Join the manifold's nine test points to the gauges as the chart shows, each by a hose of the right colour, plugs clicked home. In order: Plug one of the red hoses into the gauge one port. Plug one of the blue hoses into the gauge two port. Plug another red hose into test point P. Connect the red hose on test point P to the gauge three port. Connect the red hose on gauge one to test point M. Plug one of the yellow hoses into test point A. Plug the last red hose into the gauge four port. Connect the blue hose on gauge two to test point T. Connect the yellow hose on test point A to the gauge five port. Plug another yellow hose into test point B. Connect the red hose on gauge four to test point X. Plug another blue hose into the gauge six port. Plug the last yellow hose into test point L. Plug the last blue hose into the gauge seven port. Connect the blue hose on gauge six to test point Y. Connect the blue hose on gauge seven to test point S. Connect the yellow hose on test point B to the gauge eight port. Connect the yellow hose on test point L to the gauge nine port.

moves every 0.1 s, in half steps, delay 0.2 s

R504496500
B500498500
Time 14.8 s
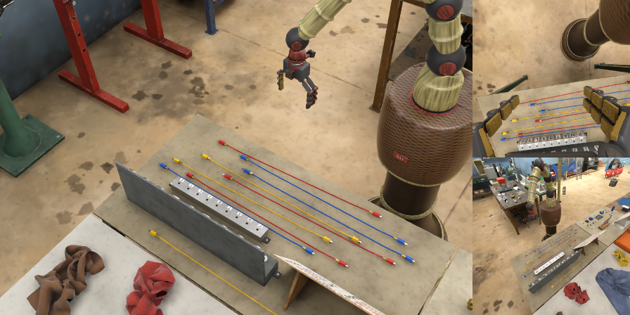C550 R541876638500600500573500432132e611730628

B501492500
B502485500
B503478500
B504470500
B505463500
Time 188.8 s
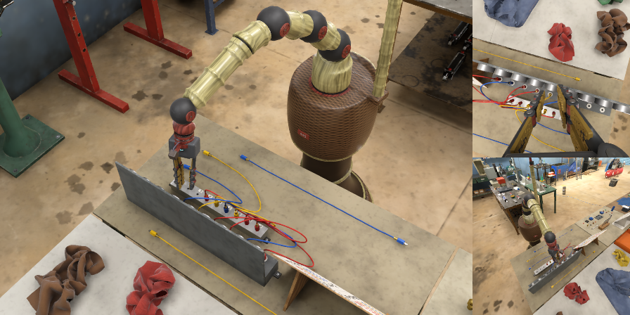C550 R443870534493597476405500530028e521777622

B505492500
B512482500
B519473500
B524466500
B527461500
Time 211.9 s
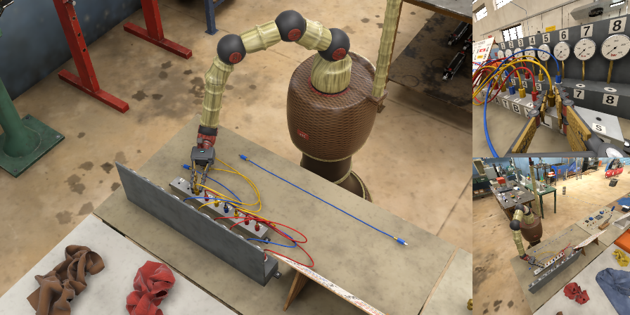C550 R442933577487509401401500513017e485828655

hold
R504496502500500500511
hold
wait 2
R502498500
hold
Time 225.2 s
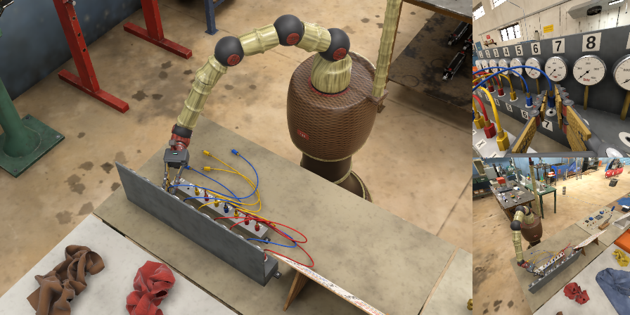C550 R418922566488510401401501512017e483827651

R508504496
R508506496
R506506498
R504510500
R504512500
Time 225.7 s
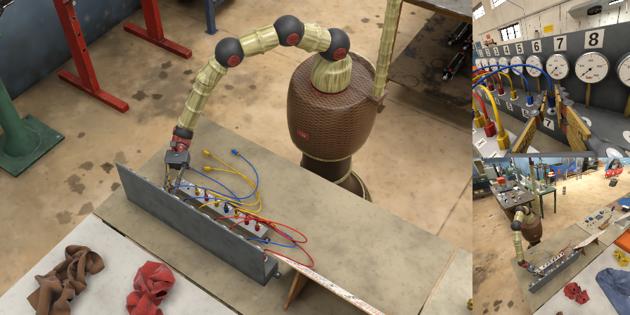C550 R419923565488510401401500512017e483828651

R504512500
R510520502
R510522502
R510524502
R510524500
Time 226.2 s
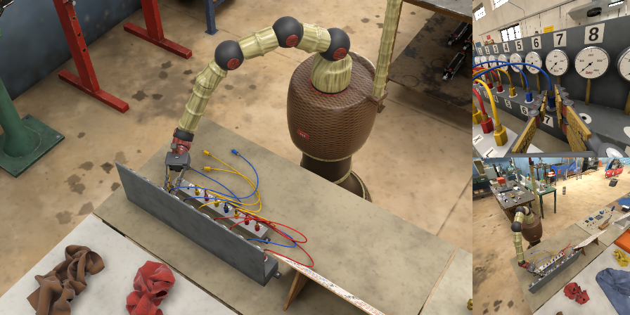C550 R418926565487509401401499513017e482832651

R510524500
hold
hold
R508508500
R506502500
R506496500
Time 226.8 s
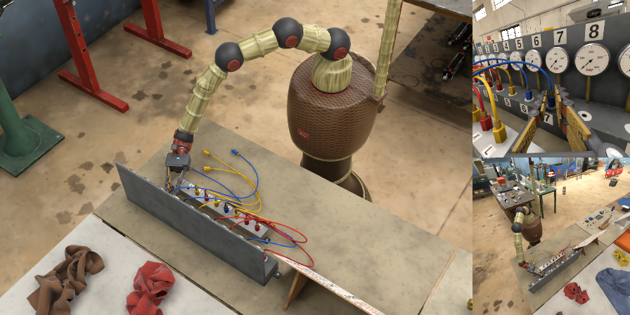C550 R418927565487508401401499513017e482834650

R504492500
hold
hold
R506492500500500500511
hold
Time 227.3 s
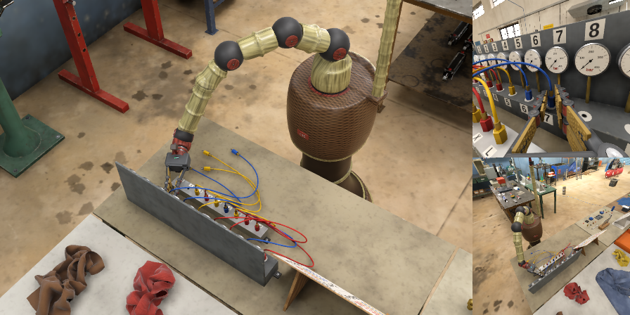C550 R418927565488510401401500512017e482832651

hold
hold
hold
hold
hold
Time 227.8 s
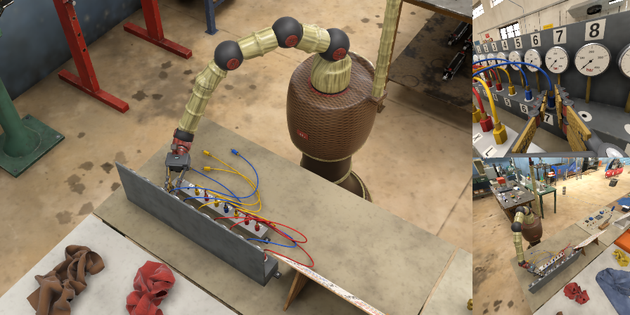C550 R418927565487510401401500513018e482831651

hold
R502494514
R507490538
R512482566502498500500
R516470590506494500500
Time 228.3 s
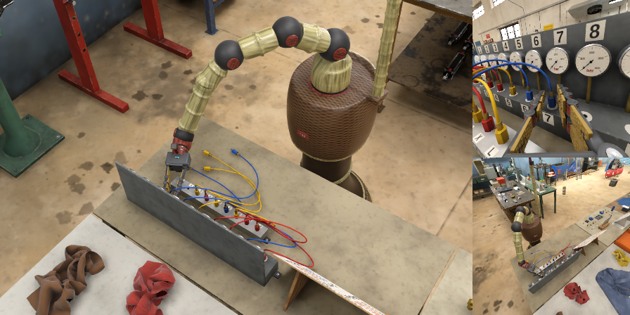C550 R419926566488510401401500513028e482831651

R514460602514486498500
R514452602526478499500
R510454588538472499500
R506464568548464501500
R503476550554460505500
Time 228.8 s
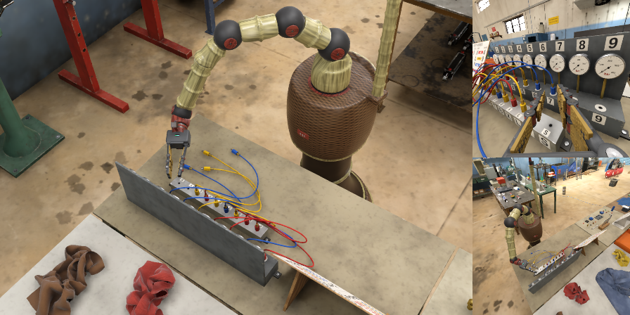C550 R421919590496521402400500504028e482817666

R499484536556460509500
R501490528556460513500
R503494524554458517500
R503498522552458521500
R503500522549458523500
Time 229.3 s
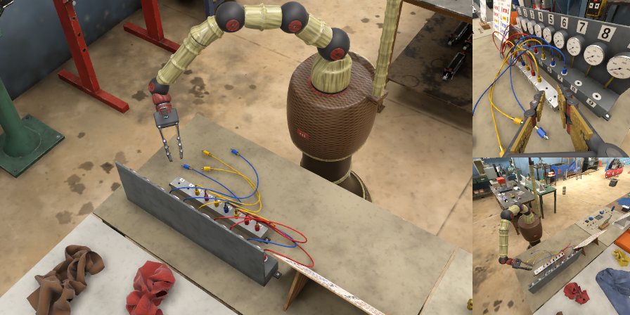C550 R422914603523564426405500470028e486801667

R505502522547458527500
R507506522545456533500
R507510524543454537500
R509518526539454537500
R509532524535458539500
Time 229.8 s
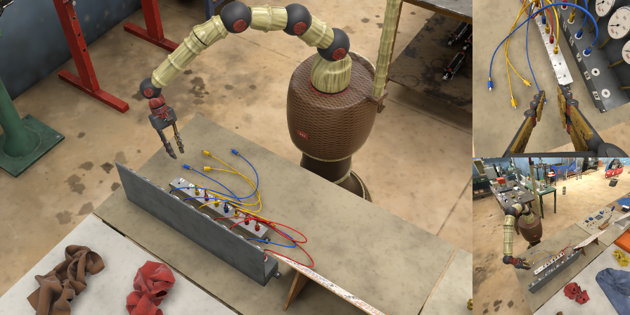C550 R423916610523593471423499436028e492793655

R509550524529460539500
R508556518521468531500
R506554510512480518500
R504540502
R504518500502498504500
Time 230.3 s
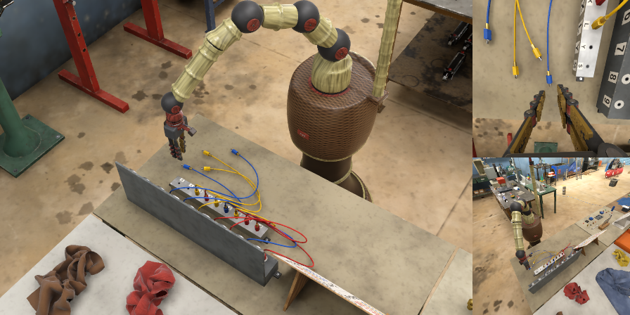C550 R424927617495600503452500413028e500788646

hold
hold
hold
hold
R502498500
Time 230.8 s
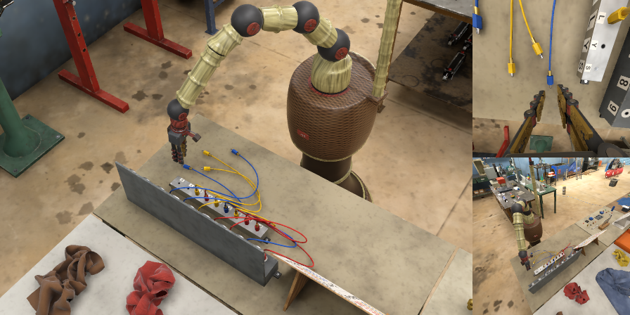C550 R424932617491599505455500411028e500790645

R500498502
hold
hold
hold
R522510493500498500500
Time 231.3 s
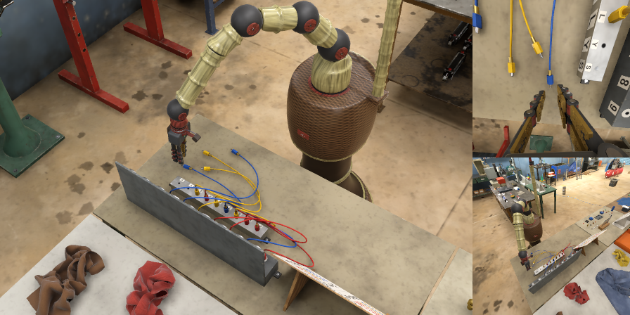C550 R424933617491599505455500411028e500791645

R540524485
R542534483
R532534485
R518532492
R508526498
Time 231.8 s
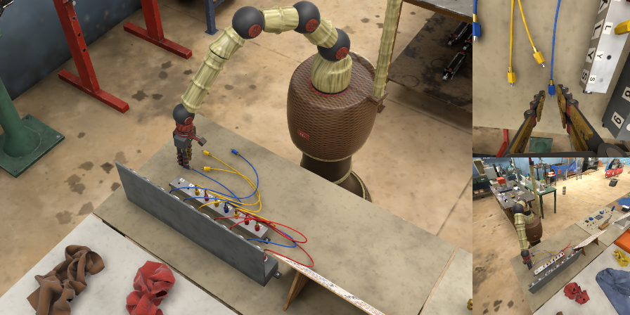C550 R430938615491599505456500410028e501792643

R502516500
R502510500
R502504500
hold
hold
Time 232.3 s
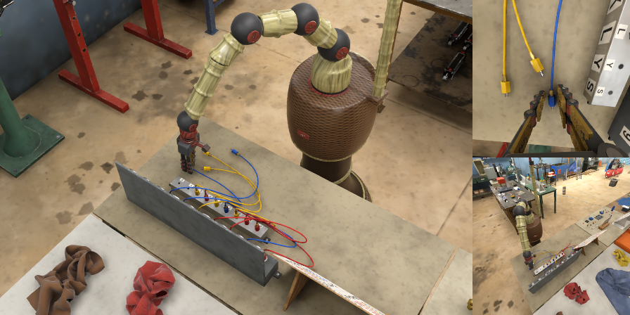C550 R432945614491599505456500410028e499796641

R504498500500500500472
hold
hold
hold
hold
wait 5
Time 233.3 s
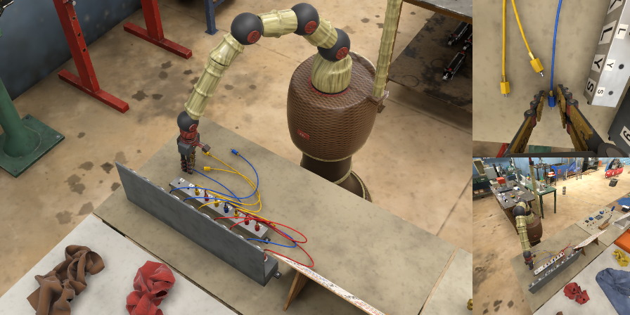C550 R432945614491599504455500410026e499796641

hold
hold
R502484500
R502460500500502498500
R500430498496508492500
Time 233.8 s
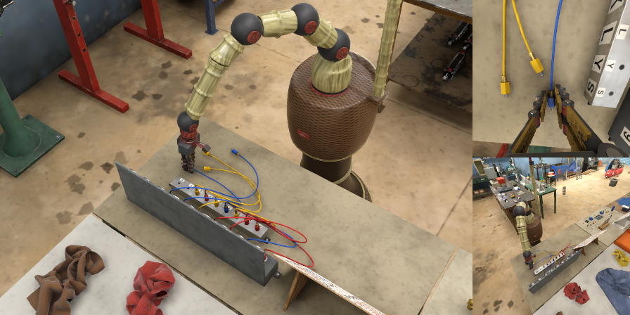C550 R432945614491599504456500410017e499796641

R500406496490518482500
R502404496483528472500
R500416494475536465500
R500436494469542461500
R500448492463544461500
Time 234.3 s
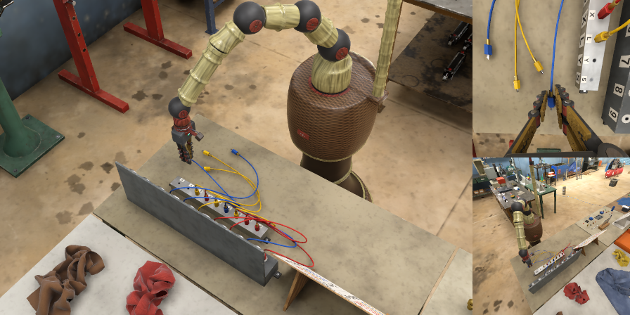C550 R432927613503600498444500417017e501787646

R504460494459544465500
R506468496457544469500
R506472498455542473500
R506478498451542475500
R508486496448542479500
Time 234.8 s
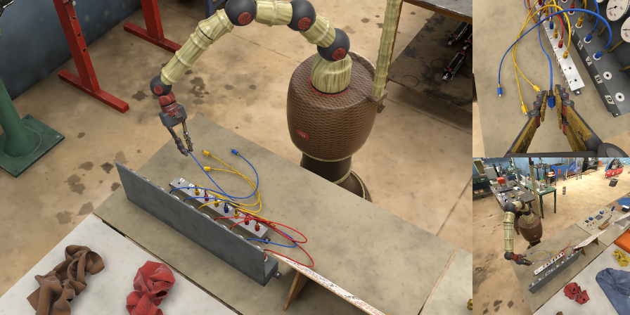C550 R433914611527588460417500445017e495789659

R508492494448540483500
R508496488446540487500
R510504480446540491500
R509516464446538495500
R503530442448536497500
